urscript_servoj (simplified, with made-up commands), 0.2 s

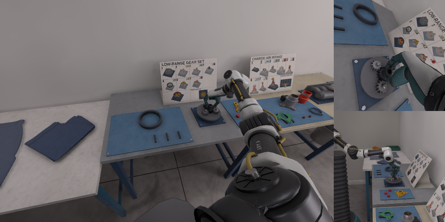R joints 32 57 53 77 -78 -57, 447 -626 81, -1 1 -100, 91 42 0, 20, tips 15 29 124, 23 64 125, 6 63 125, -10 43 56, -22 42 51. Torso joints 401. Base. Head -33 43. Camera 66 -52 640, 60 -39 -69, -54 -84 0
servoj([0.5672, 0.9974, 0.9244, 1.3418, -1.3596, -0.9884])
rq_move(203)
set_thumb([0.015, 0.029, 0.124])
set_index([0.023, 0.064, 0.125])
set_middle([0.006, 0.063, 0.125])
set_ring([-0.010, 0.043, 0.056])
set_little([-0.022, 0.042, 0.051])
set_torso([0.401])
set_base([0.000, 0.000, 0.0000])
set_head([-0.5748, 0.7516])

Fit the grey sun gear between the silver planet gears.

servoj([0.5669, 0.9992, 0.9265, 1.3423, -1.3621, -0.9860])
rq_move(186)
set_thumb([0.015, 0.025, 0.124])
set_index([0.023, 0.068, 0.125])
set_middle([0.006, 0.067, 0.125])
set_ring([-0.010, 0.042, 0.056])
set_little([-0.022, 0.041, 0.051])
set_base([0.000, 0.000, 0.0001])
